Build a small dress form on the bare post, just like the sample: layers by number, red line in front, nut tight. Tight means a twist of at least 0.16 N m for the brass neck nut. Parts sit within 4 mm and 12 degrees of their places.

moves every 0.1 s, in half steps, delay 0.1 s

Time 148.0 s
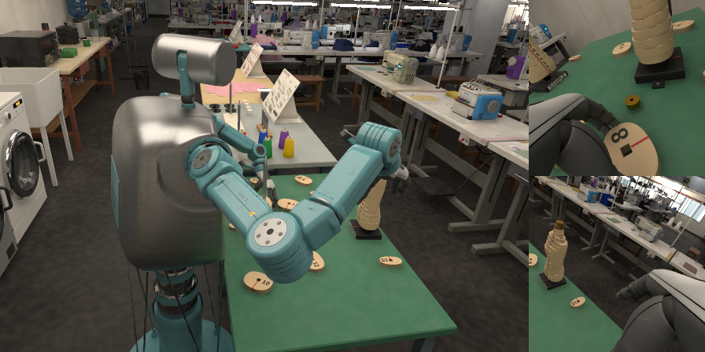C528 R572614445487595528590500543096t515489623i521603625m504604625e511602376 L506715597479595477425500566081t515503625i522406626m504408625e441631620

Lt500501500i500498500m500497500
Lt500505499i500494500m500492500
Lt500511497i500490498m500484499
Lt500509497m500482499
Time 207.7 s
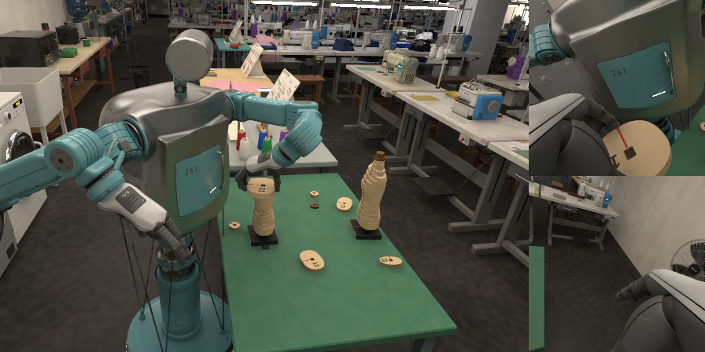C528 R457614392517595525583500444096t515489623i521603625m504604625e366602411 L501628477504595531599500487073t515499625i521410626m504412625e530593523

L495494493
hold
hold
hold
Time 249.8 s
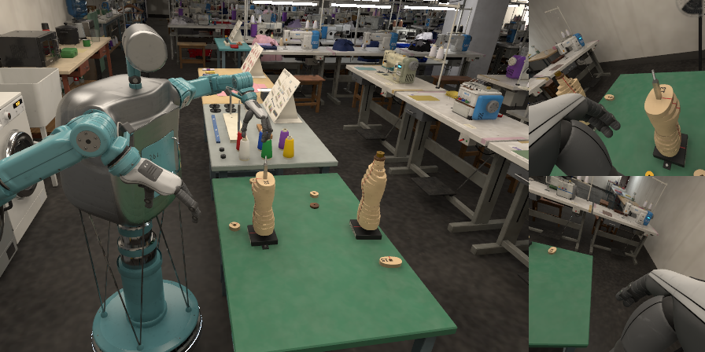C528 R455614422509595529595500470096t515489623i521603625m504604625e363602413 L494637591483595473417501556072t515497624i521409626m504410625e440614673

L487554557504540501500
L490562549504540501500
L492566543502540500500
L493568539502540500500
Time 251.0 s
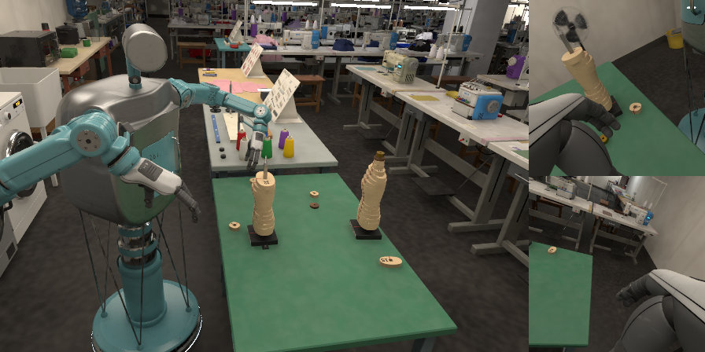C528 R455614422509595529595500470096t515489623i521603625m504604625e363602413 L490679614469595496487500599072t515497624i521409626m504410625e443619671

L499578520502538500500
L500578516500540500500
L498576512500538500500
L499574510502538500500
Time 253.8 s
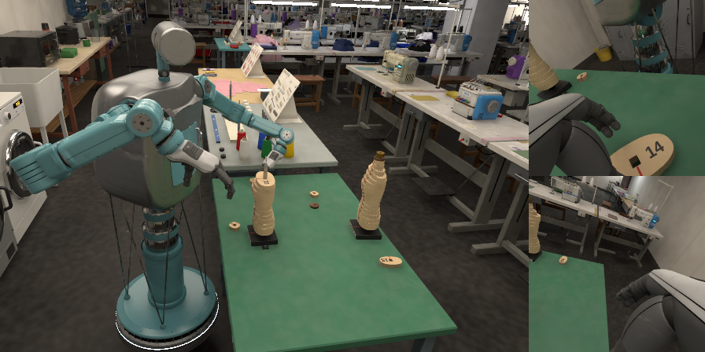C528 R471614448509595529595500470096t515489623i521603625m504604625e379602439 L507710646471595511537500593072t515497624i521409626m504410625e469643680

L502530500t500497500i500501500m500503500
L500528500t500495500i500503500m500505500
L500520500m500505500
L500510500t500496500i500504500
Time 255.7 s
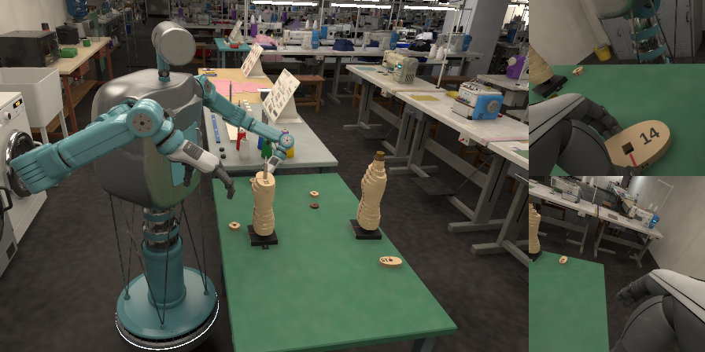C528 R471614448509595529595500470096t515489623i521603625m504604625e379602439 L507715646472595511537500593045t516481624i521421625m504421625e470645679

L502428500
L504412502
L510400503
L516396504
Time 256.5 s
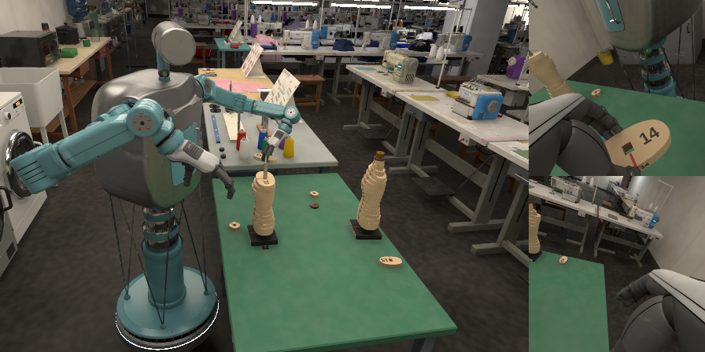C528 R471614448509595529595500470096t515489623i521603625m504604625e379602439 L512677647472595511537500593045t516482624i521421625m504421625e474629686

L544400487500500502500e548450488
L545404477e551458478
L545410465e554462469
L544416453500498500500e553462464
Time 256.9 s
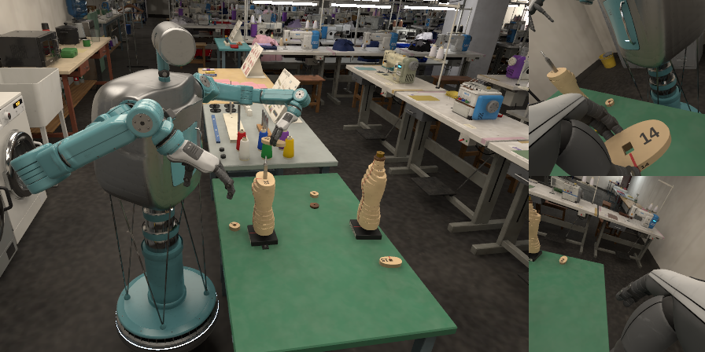C528 R471614448509595529595500470096t515489623i521603625m504604625e379602439 L522657643471595512537500593045t516482624i521421625m504421625e484620682

L537430448500490500500e540464471
L529444449500478500500e524472483
L520456452500468500500
L516466456500464498500
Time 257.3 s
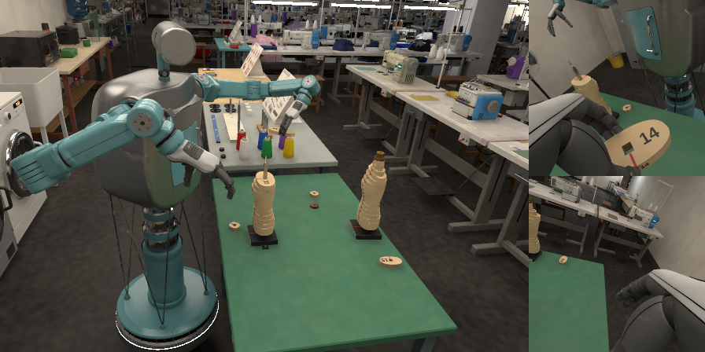C528 R471614448509595529595500470096t515489623i521603625m504604625e379602439 L528643633470595509528500596045t516481624i521421625m504421625e490614678

L512472455498462498500
L510474453498462500500
L506474450498462500500
L506476450500460500500
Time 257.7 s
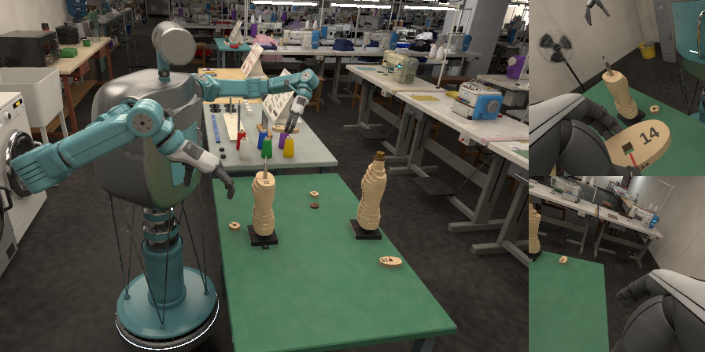C528 R471614448509595529595500470096t515489623i521603625m504604625e379602439 L531637623469595500501500600045t516482624i521421625m504421625e490613679

L502480450500460500500
L500480450500462500500
L499482447498462500500
L499482447498460500500
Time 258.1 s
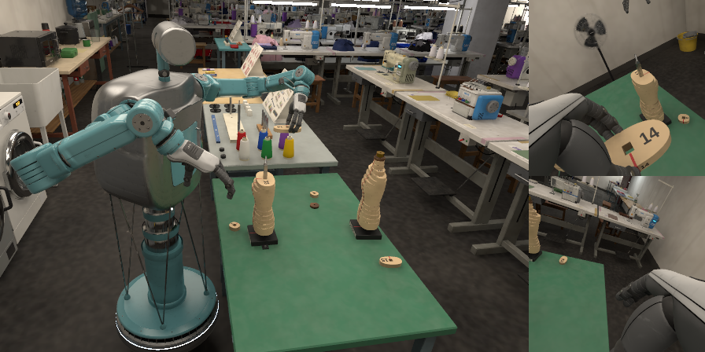C528 R471614448509595529595500470096t515489623i521603625m504604625e379602439 L531632612470595492473499596045t516482624i521421625m504421625e489612680

L494484449500460500500
L492486449500462500500
L491488446498462500500
L489488446498462500500
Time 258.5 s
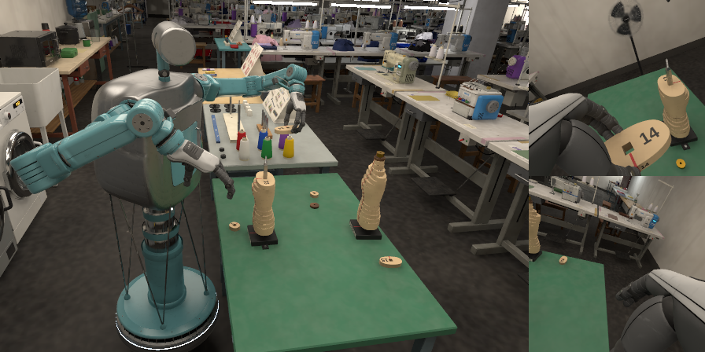C528 R471614448509595529595500470096t515489623i521603625m504604625e379602439 L530629600473595484447499585045t516482624i521421625m504421625e489611680

L487488446500462500500
L486490448500460500500
L484492448500460500500t502468490
L480492447500462500500
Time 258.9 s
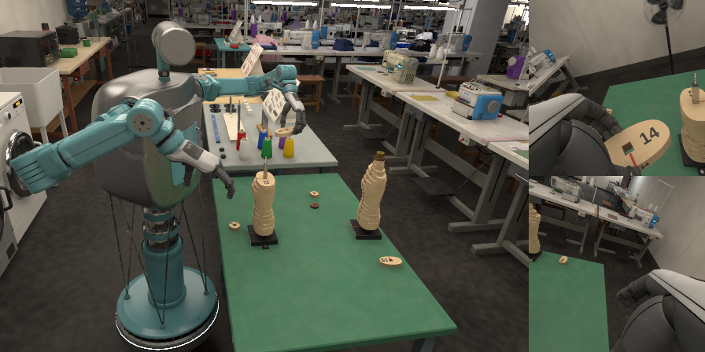C528 R471614448509595529595500470096t515489623i521603625m504604625e379602439 L528627589479595477426500567045t516482624i521421625m504421625e492610677

L478492447500462500500
L476494449498460500500
L474494450498460500500
L472494450500462500500
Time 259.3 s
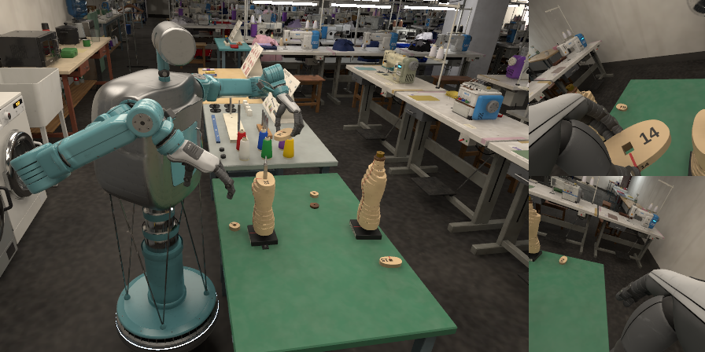C528 R471614448509595529595500470096t515489623i521603625m504604625e379602439 L523626578486595472410500544045t516481624i521421625m504421625e499610668

L468496452500462500500e539480434
L463498455500462500500
L459500460500462500500
L454502466500462500500e530476421
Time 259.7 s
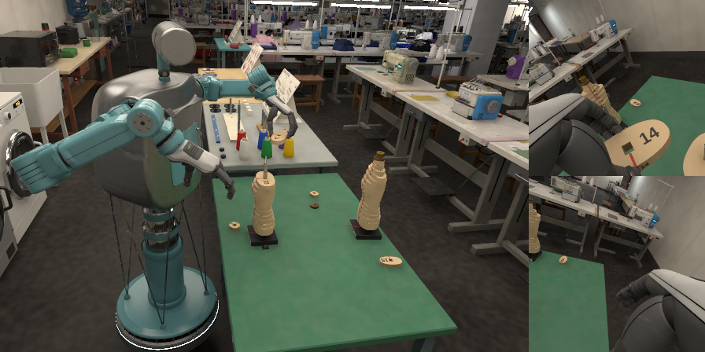C528 R471614448509595529595500470096t515489623i521603625m504604625e379602439 L517625568495595469402500518045t516481624i521421625m504421625e507606653

L449504475500460500500e524460424
L445504487500462500500e517454430
L451506502500466500500e509456445
L463506509502472500500e505462460
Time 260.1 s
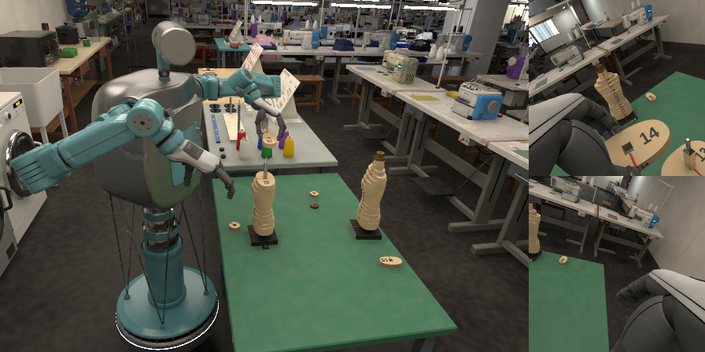C528 R471614448509595529595500470096t515489623i521603625m504604625e379602439 L506626564503595469400500490045t516481624i521421625m504421625e510598639

L479504509502484502500e501478478
L492502503500494502500e499490492
hold
hold
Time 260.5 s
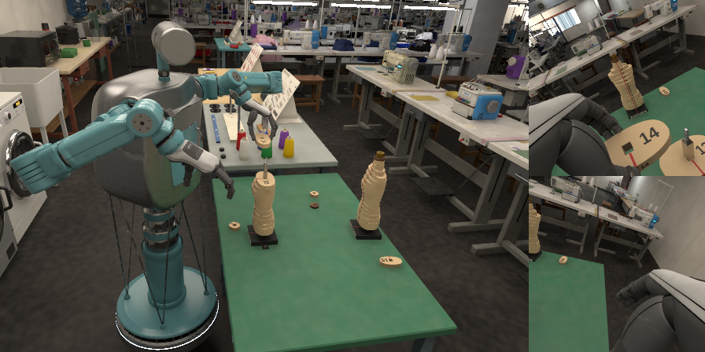C528 R471614448509595529595500470096t515489623i521603625m504604625e379602439 L502627565506595469402500480045t516481624i521421625m504421625e510595636

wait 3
L498500500
hold
L498500500
hold
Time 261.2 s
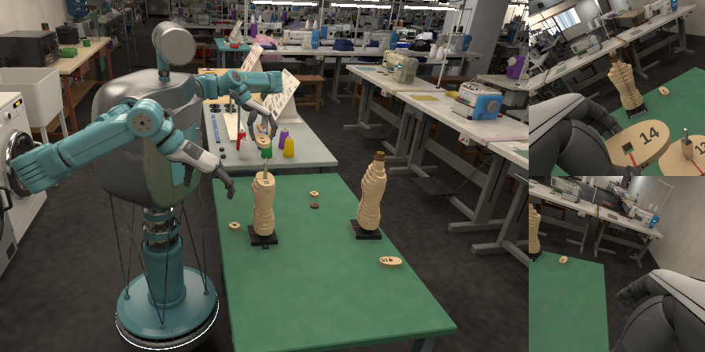C528 R471614448509595529595500470096t515489623i521603625m504604625e379602439 L502627565506595469402500480045t516481624i521421625m504421625e511595636

hold
L506500467e501478476
L512502435e498454451
L515502417e496446439
L514502421500502500500e491446444
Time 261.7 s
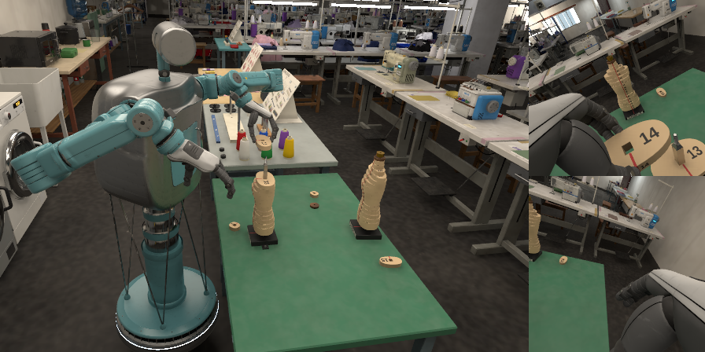C528 R471614448509595529595500470096t515489623i521603625m504604625e379602439 L504627557506595470402500480045t516481624i521421625m504421625e510588628

L512504439e489454456
L509504459e490466468
L505510476e494486481
L503514488
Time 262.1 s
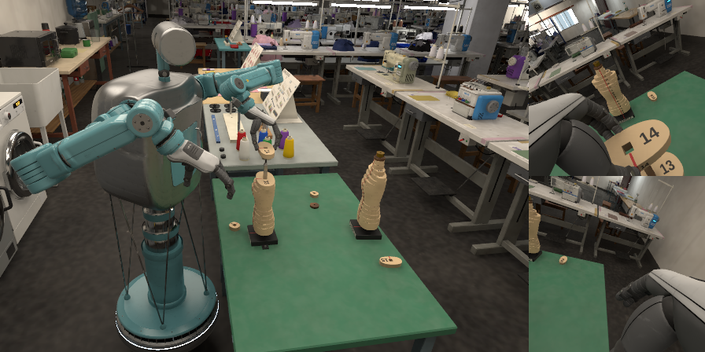C528 R471614448509595529595500470096t515489623i521603625m504604625e379602439 L506628545506595470402500481045t516481624i521421625m504421625e508581621

L501524496
L500532500
L500538500
L500538500
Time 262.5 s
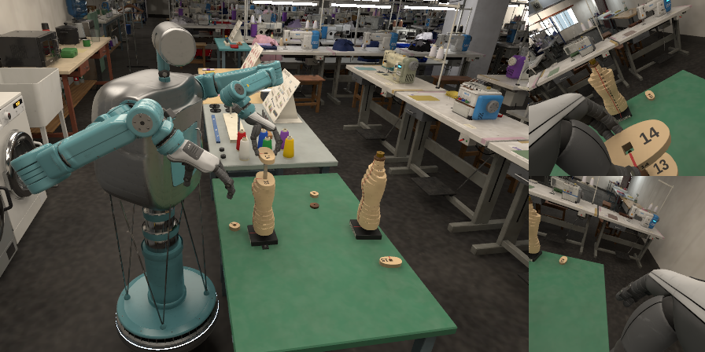C528 R471614448509595529595500470096t515489623i521603625m504604625e379602439 L506634544506595470402500481045t516481624i521421625m504421625e509585620

L500538500
L500540500
L498548500
L498554500e501526490
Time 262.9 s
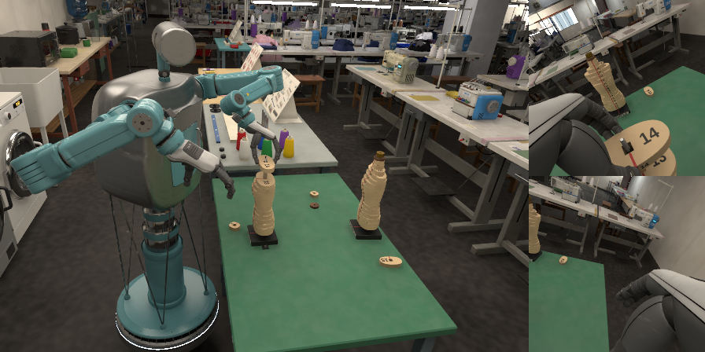C528 R471614448509595529595500470096t515489623i521603625m504604625e379602439 L506642544506595470402500481045t516481624i521421625m504421625e510590619

L498546500
L498532500
L500520500
L500514498
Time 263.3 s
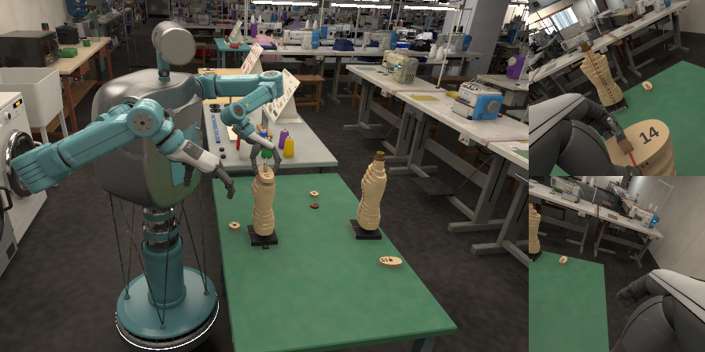C528 R471614448509595529595500470096t515489623i521603625m504604625e379602439 L506651544506595470402500481045t516481624i521421625m504421625e510594618

L500508500
L500504500
hold
L500502500500500500500
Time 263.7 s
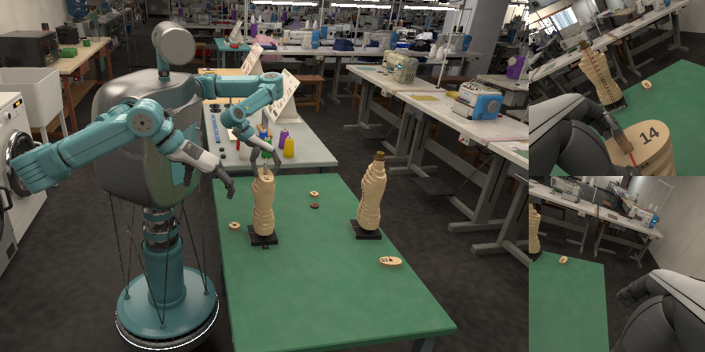C528 R471614448509595529595500470096t515489623i521603625m504604625e379602439 L506652544506595470402500481045t516481624i521421625m504421625e510594618

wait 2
Lt500484497i499510499m500507499
Lt499500500i500501500m500501500
Lt500501500i500499500m500499500
Lt500501500i500498500m500498500
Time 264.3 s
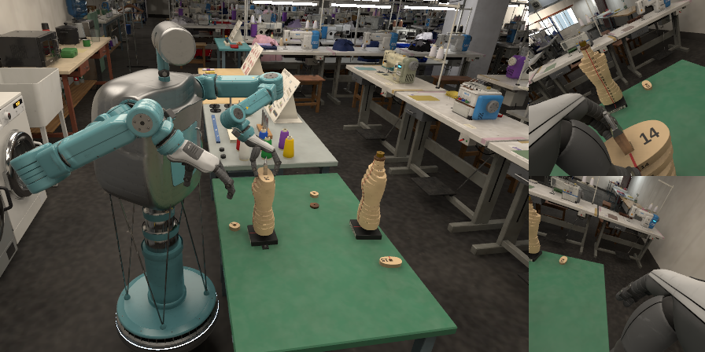C528 R471614448509595529595500470096t515489623i521603625m504604625e379602439 L506652544506595470402500481048t515483624i521420625m504420625e510594618

Lt500501500i500498500m500497500
Lt500502500i500498500m500497500
L500502500t500511500i500492500m500491501
Lt500513500i500489500m500485500
Lt500510500i500492500m500488500
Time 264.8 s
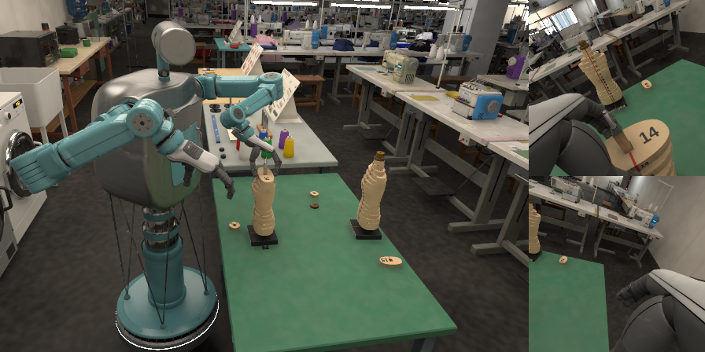C528 R471614448509595529595500470096t515489623i521603625m504604625e379602439 L506652544506595470402500481065t515492625i521412626m504411626e510594618

Li500498500m500497500
L499490506i500502500m500504500
L496474518
L493458537500498500500
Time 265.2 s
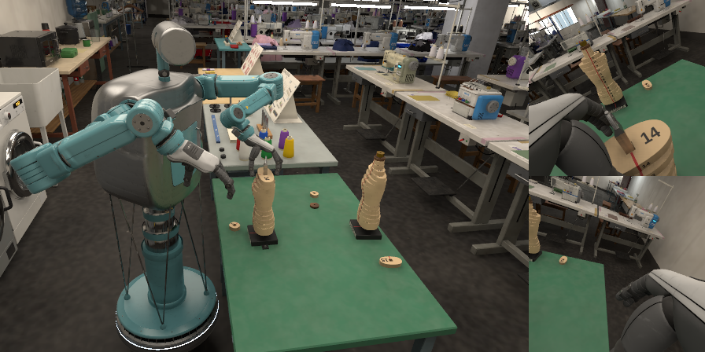C528 R471614448509595529595500470096t515489623i521603625m504604625e379602439 L506650546506595469402500481072t515496624i521410626m504409625e511593620

L492448560500492500500e498466548
L501442573500482500500e495460556
L517434575502474500500e489442559
L535428571502470500500t500495500i500504500m500504500e480438560
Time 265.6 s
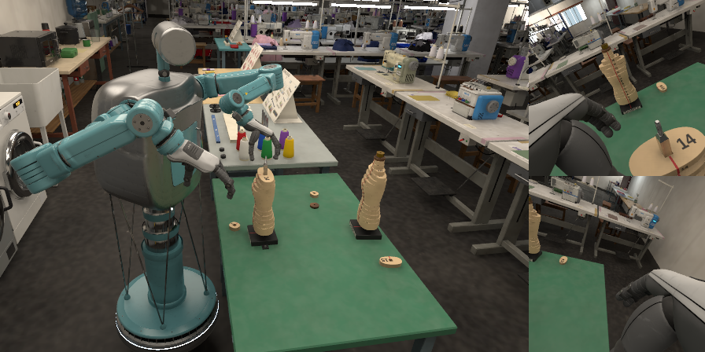C528 R471614448509595529595500470096t515489623i521603625m504604625e379602439 L506638560509595470405500470071t515497624i521410626m504410625e509585631

L550430567502468500500t500492500m500503500e474432563
L558434564500466500500t500499500i500501500m500502500e470440559
L564444567500466500500t500496500i500502500m500502500e472460559
L563460575500466500500t500501500i500501500e472470563
